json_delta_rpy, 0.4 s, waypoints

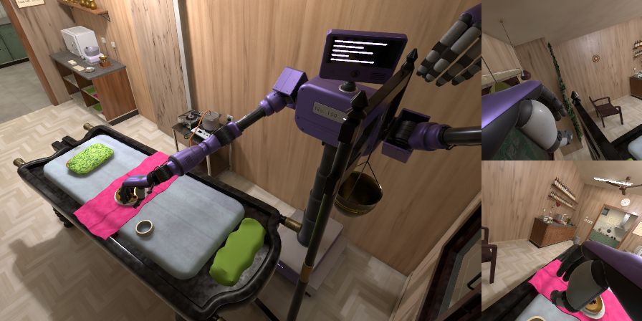R 1048 -798 311, 35 -14 -92, 33 -91 26, 44, tips 27 47 217, 37 117 219, 7 117 220, -22 118 213, -48 122 191. L 499 370 1324, 34 -33 -88, -94 -4 -34, 44, tips 26 -47 217, 37 -117 219, 7 -117 219, -22 -118 213, -48 -122 192. Camera 1464 474 1664, -57 -49 -66, -66 75 0

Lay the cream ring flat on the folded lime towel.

{"right": {"position": {"x": 0.9, "y": -0.1, "z": -97.3}, "thumb": {"thumb_x": 0.1, "thumb_y": -0.6, "thumb_z": -0.4}, "little": {"little_x": -0.1, "little_y": -0.7, "little_z": 0.0}}, "left": {"position": {"x": 0.9, "y": -0.5, "z": -97.5}, "rotation": {"roll": 0.0, "pitch": 0.1, "yaw": 0.0}, "grip": 0.27, "thumb": {"thumb_x": -0.2, "thumb_y": 0.2, "thumb_z": 0.0}, "index": {"index_x": 0.0, "index_y": -0.2, "index_z": 0.1}, "middle": {"middle_x": 0.0, "middle_y": -0.1, "middle_z": 0.0}, "ring": {"ring_x": -0.1, "ring_y": -0.6, "ring_z": 0.1}, "little": {"little_x": 0.1, "little_y": 0.2, "little_z": 0.0}}}
